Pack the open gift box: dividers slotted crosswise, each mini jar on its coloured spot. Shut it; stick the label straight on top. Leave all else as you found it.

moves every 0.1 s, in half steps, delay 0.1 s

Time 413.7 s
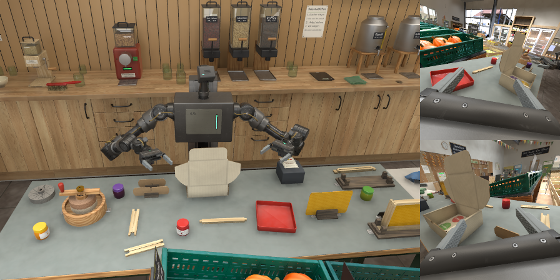C530 R447729571566507425426484434110e357759651 L583719580430507429429504570110e639758672

hold
R500498500 L500498500
R500492500e500492500 L500492500e500492500
R500484500e500484500 L500484500e500484500
R500476500e500476502 L500474500e500474500
R500468500e500468502 L500468500e500468500
R500460500e500460502 L500460500e500460500
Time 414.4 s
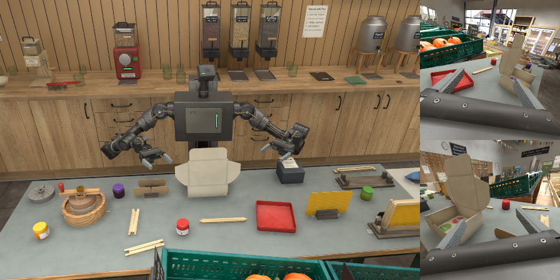C530 R447726571566507425426484434110e357755651 L583715580430507429429504570110e639754672

R500452500e500452500 L500452500e500454500
R500446502e498446496 L500446502e502448498
R500440502e497442492 L500440502e504444496
R500442500e497444494 L500444500e504446496
R500448500e498450498 L500450500e500450498
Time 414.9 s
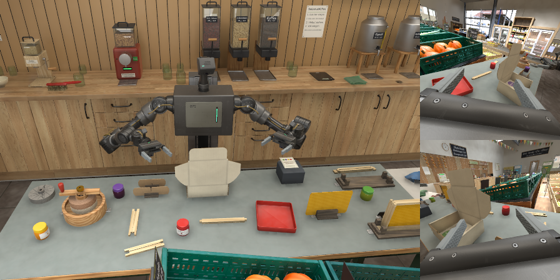C530 R447714571566507425426484434110e356742650 L583703580430507429429504570110e640742671

R500454500e500454502 L500454500e500454500
R500454500e500454502 L500454500e500454500
R500452500e500452500 L500450500e500452500
R500454500e502454502 L500452500e500452500
R500452500e500454502 L500452500e500452500
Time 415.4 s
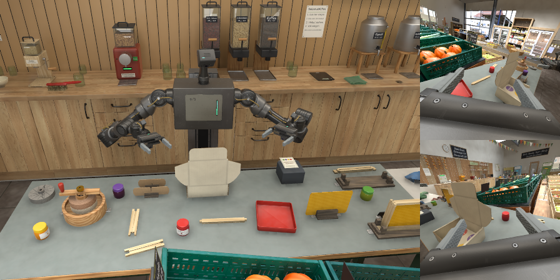C530 R447702571566507425426484434110e356731650 L583691580430507429429504570110e640730671

R500450500e500452500 L500452500e500452500
R500450500e500450500 L500452500e500452500
R500450500e500450500 L500450500e500450500
R500452500e500452502 L500452500e500452502
R500450500e500450500 L500448502e500450500
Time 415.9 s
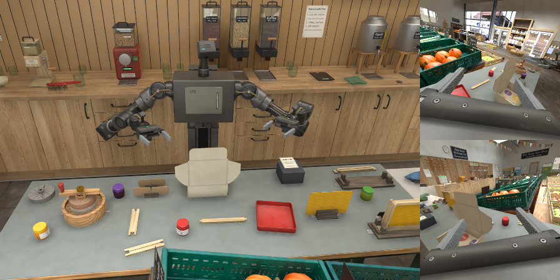C530 R447691571566507425426484434110e356719650 L583680580430507429429504570110e640719671

R500452500e500452502 L500452502e500452500
R500448500e500450500 L500448500e500450500
R500448500e500450500 L500450500e500448500
R500450500e500450500 L500450500e500450500
R500454500e500454502 L500454500e500454500
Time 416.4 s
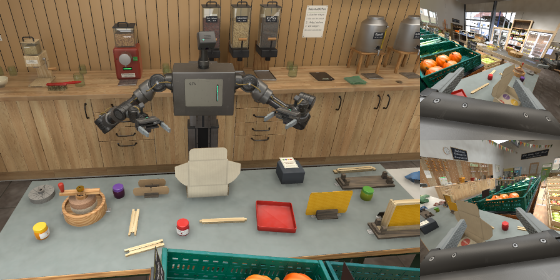C530 R447679571566507425426484434110e356707650 L583668580430507429429504570110e640707671

R500454502e500454500 L500452500e500454500
R500454500e500454500 L500454500e500454500
R500452500e500454500 L500452500e500452500
R500452500e500452500 L500452500e500452500
R500452500e500452500 L500452500e500452500
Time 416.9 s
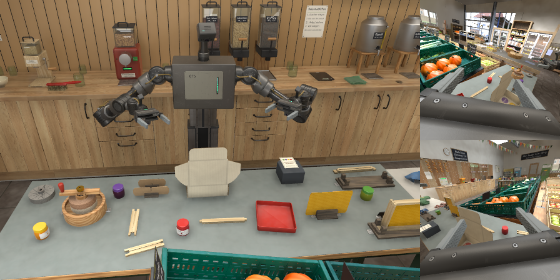C530 R447668571566507425426484434110e356696650 L583657580430507429429504570110e640696671

R500454500e500454502 L500454500e500454500
R500452500e500454502 L500452500e500452500
R500452502e500454502 L500452500e500452500
R500452502e500452500 L500452502e500452500
R500452500e500452500 L500452502e500454500
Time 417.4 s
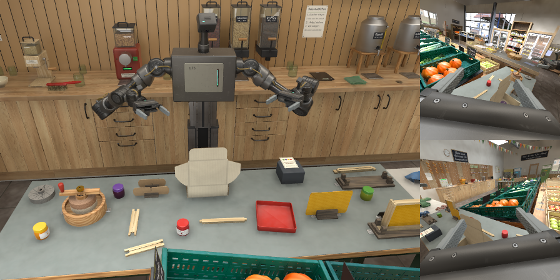C530 R447657571566507425426484434110e356685650 L583646580430507429429504570110e640685671

R500452500e500452500 L500452500e500452500
R500454500e502456502 L498454500e498454500
R500460500e503460506 L498460500e498458504
R500464500e505466509 L500466500e495462506
R500474500e503474506 L500474500e498472504
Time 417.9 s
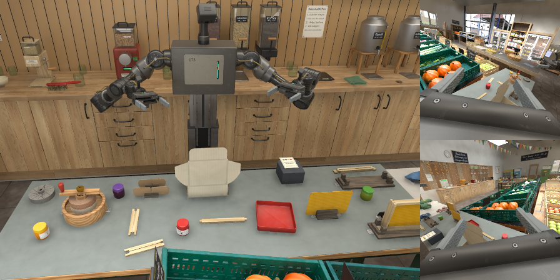C530 R447646571566507425426484434110e357675651 L583636580430507429429504570110e639674672

R500482500e502482502 L500482500e498482502
R500492500 L500492500
hold
hold
hold
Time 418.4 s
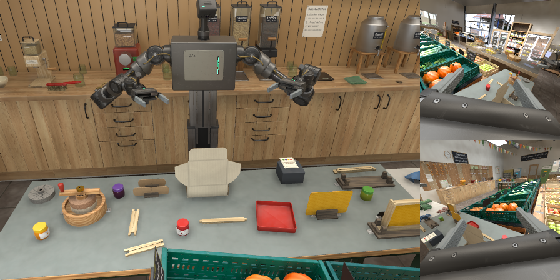C530 R447643571566507425426484434110e357673651 L583633580430507429429504570110e639672672

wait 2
R502502498500498500500
R510508497502496502500
R519518494504492504500e504496486
R527526493506490505500e504492480
R535534492507486507500e505492474
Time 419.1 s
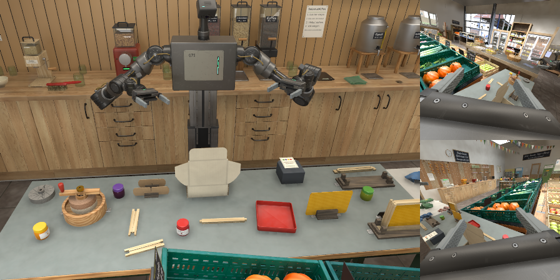C530 R449645571568509427429484432110e357672649 L583633580430507429429504570110e639672672

R543542493509484509500e508492467
R551550494509480511500e510488461
R555560494511476513500e511484459
R557570496510474515500e513482457
R558578500512472519500e513478451
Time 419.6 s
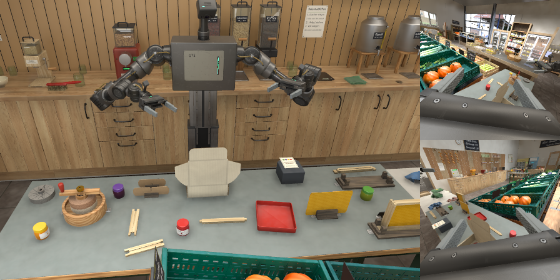C530 R460657569577520439442484421110e360670641 L583633580430507429429504570110e639672672

R558586504512472521500e514474447
R551592508513470524500e514468445
R543600511513470526500e514464447
R531606511513470528500e516460447
R519608514513470530500e514456449
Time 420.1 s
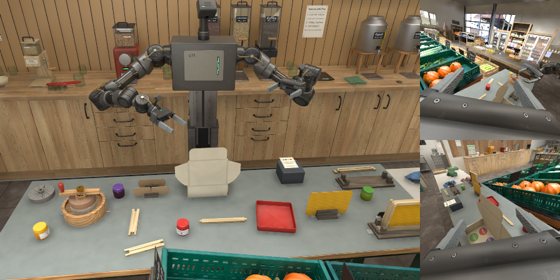C530 R473678570583539461465483408110e364663629 L583633580430507429429504570110e639672672

R504610515515472532500e516454449
R488610515513474532500e515450451
R470608513512474534500e513448455
R453604511512476534500e510444461
R437594507510480533500e510444465
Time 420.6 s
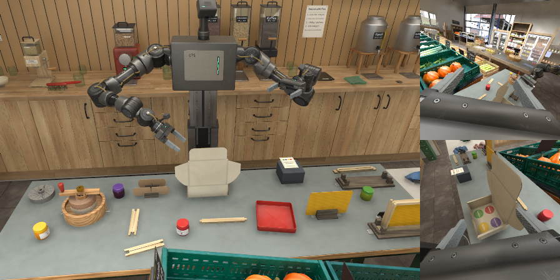C530 R471704573576563484491487401110e367652618 L583633580430507429429504570110e639672672

R423586506510484533500e509446469
R413576502508486533500e509448471
R410564498509488531500e509448475
R406552496507490529500e509452477
R406542494507492527500e506454483
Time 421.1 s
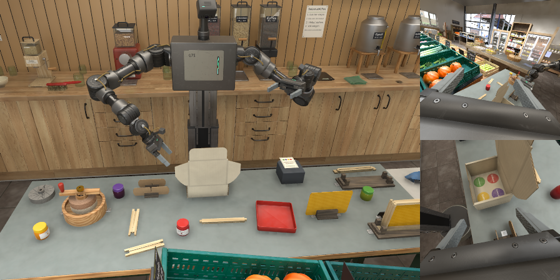C530 R453723574559581498506494400110e369639612 L583633580430507429429504570110e639672672

R410532494505494525500e506458485
R418524493504496521500e506460487
R428516494504498519500
R442510494502498514500
R460506496503498510500
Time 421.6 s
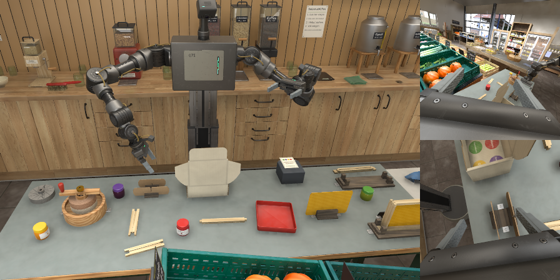C530 R433729572544590504510499401110e369632610 L583633580430507429429504570110e639672672

R474504497e502488496
hold
R496500500500500502500
hold
hold
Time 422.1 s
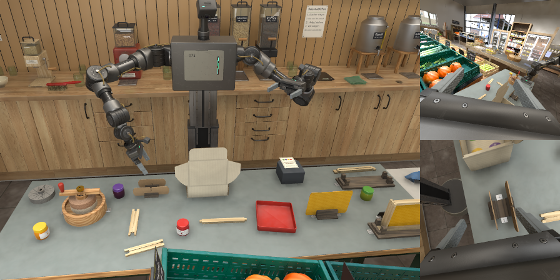C530 R429730571541591505511500401110e370630609 L583633580430507429429504570110e639672672

hold
R502512482500500500460
R502528462500500500460
R503546436500500500460
R503556422500500500460
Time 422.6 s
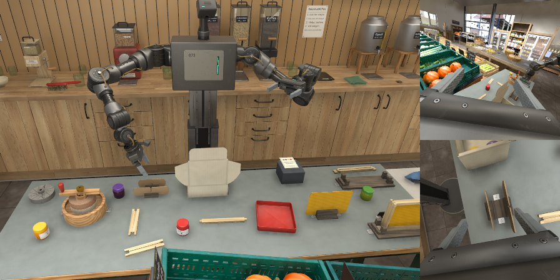C530 R429734565540591505511500401089e375633606 L583632580430507429429504570110e639672672

R504552426498500500460
R502540444498500500460
R501520470498500500470
hold
hold
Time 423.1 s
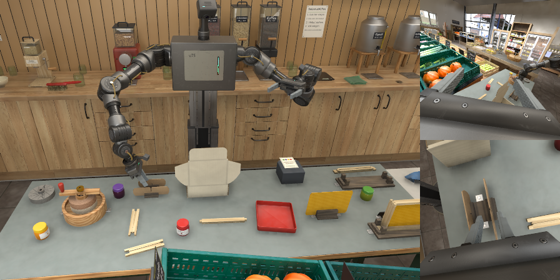C530 R430742553541591505511500401030e386640600 L583633580430507429429504570110e639672672

hold
hold
R500512498
R498524498
R498540500
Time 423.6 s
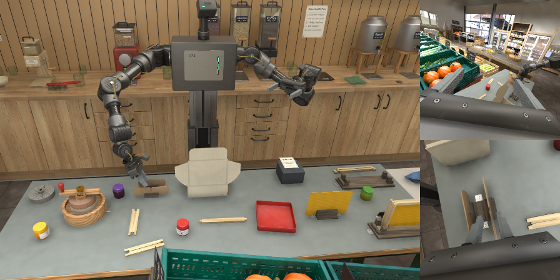C530 R430744553541591504511500401030e387641600 L583633580430507429429504570110e639672672

R498546500
R500546500
R500536500
R500520500
R500508500
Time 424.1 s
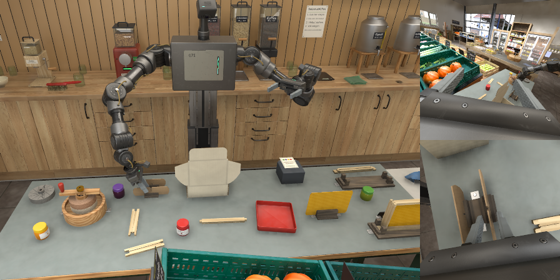C530 R430753553541591504511500401030e391648599 L583633580430507429429504570110e639672672

hold
R500500500502502500470
hold
hold
hold
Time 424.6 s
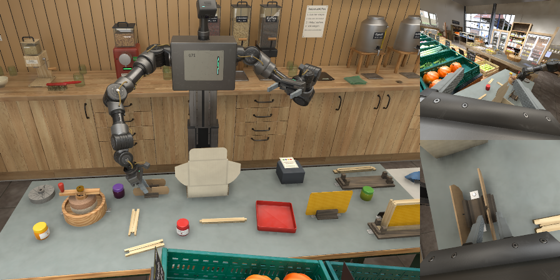C530 R430753553541591505510501401013e392648599 L583633580430507429429504570110e639672672

hold
hold
hold
hold
R500478500
R502456502
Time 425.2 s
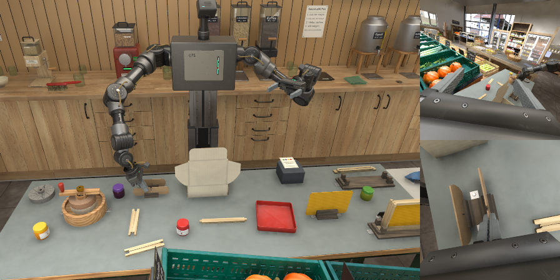C530 R430753553541591505511501401002e392648599 L583633580430507429429504570110e639672672

R513436506
R531430513
R556428522
R575428530500498500500
R590438538
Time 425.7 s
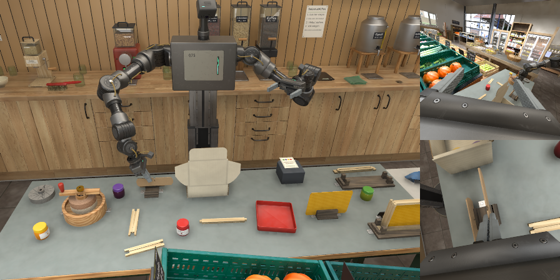C530 R438737557540591504511500401002e386636600 L583633580430507429429504570110e639672672

R598444539
R602458541
R606466540
R610480538
R613492535
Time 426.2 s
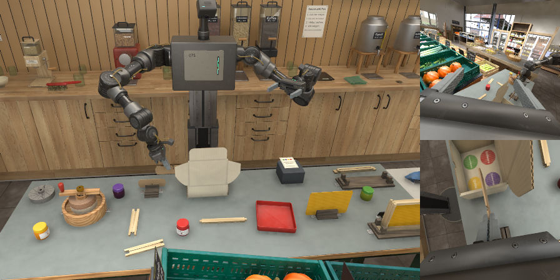C530 R462727567540591505511500401002e391633596 L583633580430507429429504570110e639672672

R616506529
R616516523
R615524513
R608526506e595524478
R589522500
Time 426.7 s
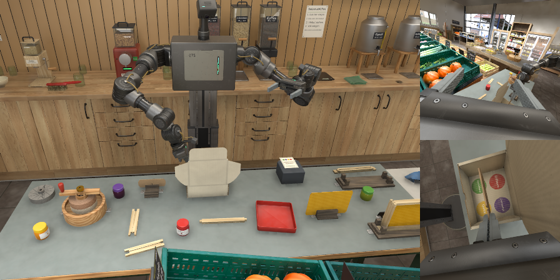C530 R489731572540591505511501401002e411638591 L583633580430507429429504570110e639672672

R564514499
R534506498
hold
hold
hold
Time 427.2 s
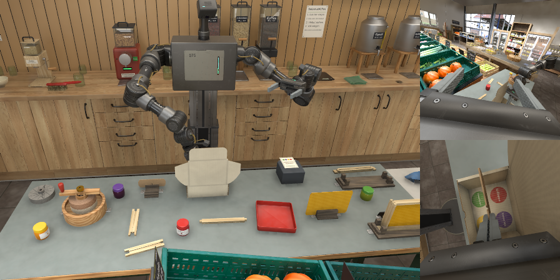C530 R498732571540591505511500401002e419640589 L583633580430507429429504570110e639672672

hold
R500518500
R502538500
R502562502
R500576502
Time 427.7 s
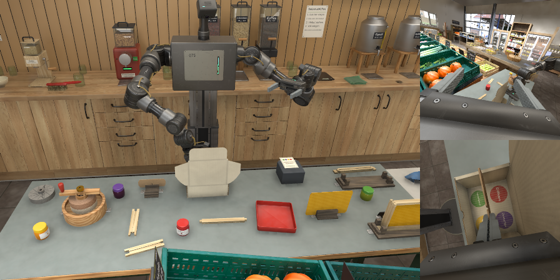C530 R498738572540591505511501401002e421644590 L583633580430507429429504570110e639672672

R498578502
R500566502
R500548500
R500534500
R498518500
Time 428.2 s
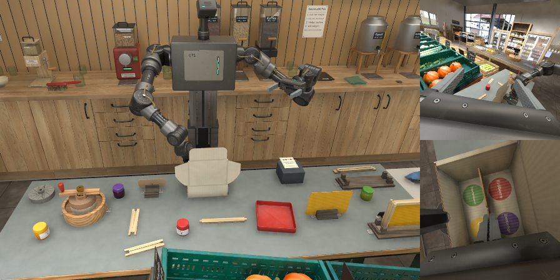C530 R498753572541591505511501401002e425654593 L583633580430507429429504570110e639672672

R500508502
hold
hold
R500500500500500500518
hold
hold
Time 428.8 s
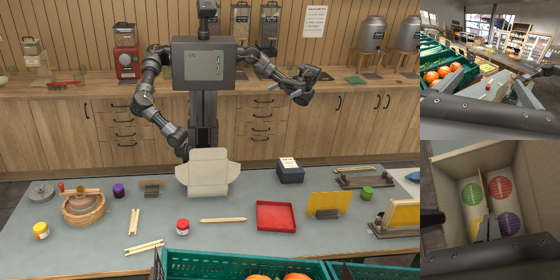C530 R498754572541591505511500401008e425654593 L583633580430507429429504570110e639672672

hold
hold
hold
R500488500
R500466500
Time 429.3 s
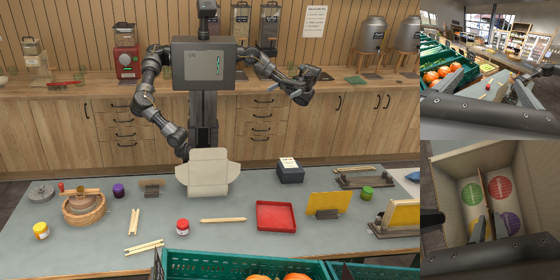C530 R498753572541591505511500401020e425654593 L583633580430507429429504570110e639672672

R498444500
R494432501
R474436499
R442452500
R409470500
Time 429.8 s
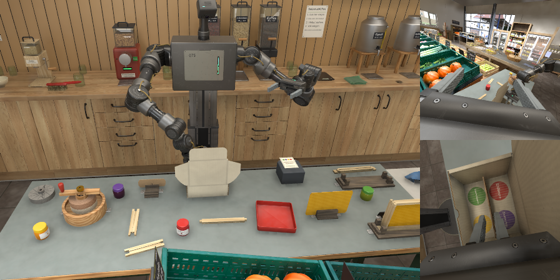C530 R494740572540591505511500401020e417645591 L583633580430507429429504570110e639672672

R389478500
R381484501500500500510
R379486499
R381492499
R382500497
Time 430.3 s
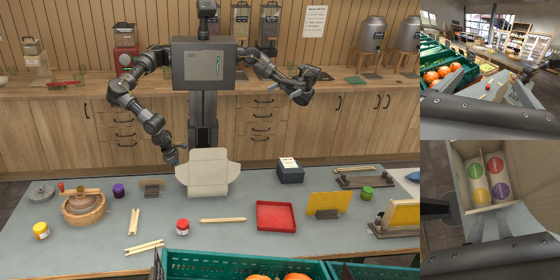C530 R464736571541591504511500401030e394639596 L583633580430507429429504570110e639672672

R384512495
R382524495
R384528493e448496531
R384524495
R398518495
